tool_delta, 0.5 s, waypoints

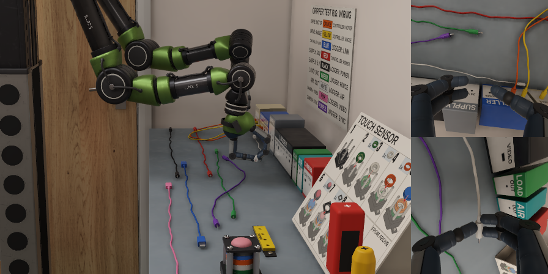R 152 449 1594, 50 86 -6, 86 -50 -11, 4, tips 0 -12 126, 12 10 130, -12 10 129. L 130 385 1994, 10 99 -3, -9 4 99, 34, tips 0 26 130, 12 -25 131, -12 -25 131. Base. Camera 527, 0 23 97, 100 -1 0

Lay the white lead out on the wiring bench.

R507513474492501500496t500509495i500492495m500490495 L500500500500500500501t500500500i500500500m500500500 B500500500
